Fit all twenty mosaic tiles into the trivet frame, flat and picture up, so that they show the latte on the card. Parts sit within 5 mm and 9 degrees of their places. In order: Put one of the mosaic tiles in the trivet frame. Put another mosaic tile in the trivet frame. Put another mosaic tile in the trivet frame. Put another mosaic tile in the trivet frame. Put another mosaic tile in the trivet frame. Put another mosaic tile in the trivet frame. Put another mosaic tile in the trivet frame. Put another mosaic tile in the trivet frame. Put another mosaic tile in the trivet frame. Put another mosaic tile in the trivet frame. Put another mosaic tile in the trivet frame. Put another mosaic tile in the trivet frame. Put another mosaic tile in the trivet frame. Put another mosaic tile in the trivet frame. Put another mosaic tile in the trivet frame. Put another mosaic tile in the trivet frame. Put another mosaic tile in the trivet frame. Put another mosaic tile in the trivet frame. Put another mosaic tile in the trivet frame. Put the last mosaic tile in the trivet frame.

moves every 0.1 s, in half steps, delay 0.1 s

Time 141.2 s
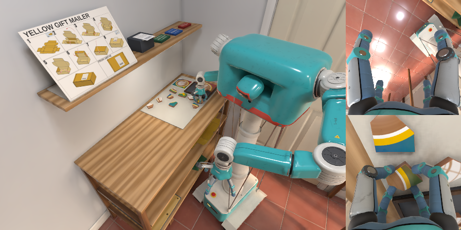C542 R542736559499600501504499600042t500471623i528500622m500527622r471500622e607661535 L539686353499600500436499577126t500573623i573500623m500427623r427500623e606619326

R503464504500496500500
R503456506500488500500
R508458513502470498500
R513470519502454498500e511474523
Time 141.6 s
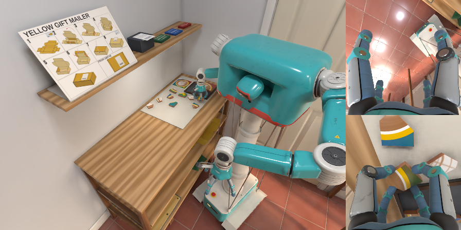C542 R542729559500600501497499600042t500471623i528500622m500527622r471500622e609658536 L539686353499600500436499577126t500573623i573500623m500427623r427500623e606619326

R517484524501438496500e508492501
R520492526501428496500e504504485
R520498528501422496500e504506485
R520498530503420494500e503504490
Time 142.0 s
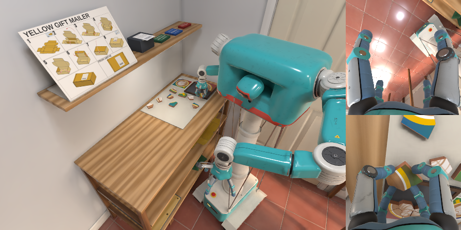C542 R546726565502600503451498587042t500471623i528500622m500527622r471500622e611655538 L539686353499600500436499577126t500573623i573500623m500427623r427500623e606619326

R520498528503420494500e503504492
R520498528503420492500e503500496
R522498529501420492500e502498500
R520498530501422490500e502496502
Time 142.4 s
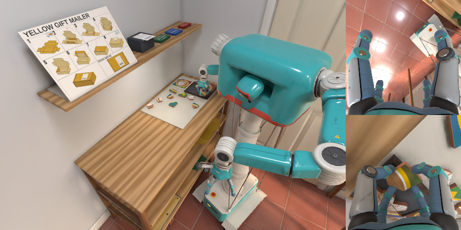C542 R550726571504600507411500545042t500471623i528500622m500527622r471500622e612656536 L539686353499600500436499577126t500573623i573500623m500427623r427500623e606619326

R520498528501422490500e502496502
R520498530500420488500e502498500
R522498529500420488500i478499491r522499491e502500498
R520498528498422488500e502500498
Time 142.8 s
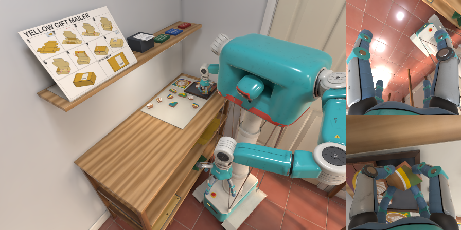C542 R555726577507599511401508488042t500471623i528500622m500527622r471500622e612655536 L539686353499600500436499577126t500573623i573500623m500427623r427500623e606619326

R520500528498422488500e502500500
R520504528498422486500e500500500
R520508526496430486500e498502498
R515508522497440490500i478499491r522499491e496504497
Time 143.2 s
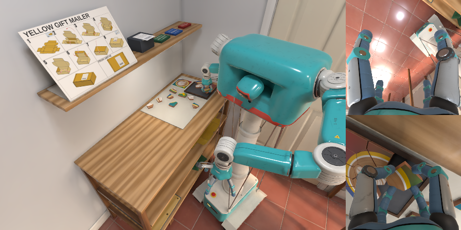C542 R559727583510598515424517437042t500471623i528500622m500527622r471500622e612655536 L539686353499600500436499577126t500573623i573500623m500427623r427500623e606619326

R510508515497458492500i478499491r522499491e495510493
R507506507499474494500t500516494i478499491r522499491e497506496
R503502504500488498500i478499491r522499491e500502500
Ri478499491r522499491
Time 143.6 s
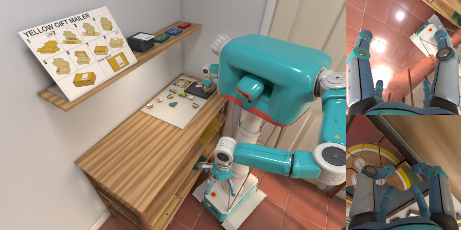C542 R561729586510598516446519418042t500472623i528500622m500527622r471500622e611656536 L539686353499600500436499577126t500573623i573500623m500427623r427500623e606619326

Ri478498491r522498491
Ri478498491r522498491
Ri478498491r522498491
R497498496i478498491r522498491
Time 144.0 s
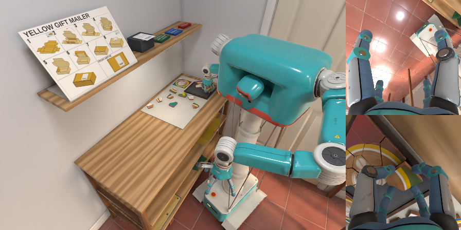C542 R561729586510598516446519418042t500472623i528500622m500527622r471500622e612656536 L539686353499600500436499577126t500573623i573500623m500427623r427500623e606619326

R495498495498498502500i478498491r522498491
R497502496i478498491r522498491
R500508500i478498491r522498491
R500510500i478498491r522498491
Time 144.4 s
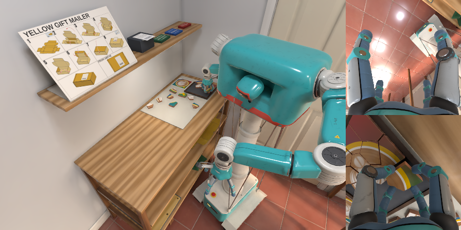C542 R561729586509598515446518417042t500472623i528500622m500527622r471500622e612656536 L539686353499600500436499577126t500573623i573500623m500427623r427500623e606619326

R500510500i478498491r522498491
R502510500i478498491r522498491
R500510500i478498491r522498491
R500508500t500516493i478498491r522498491
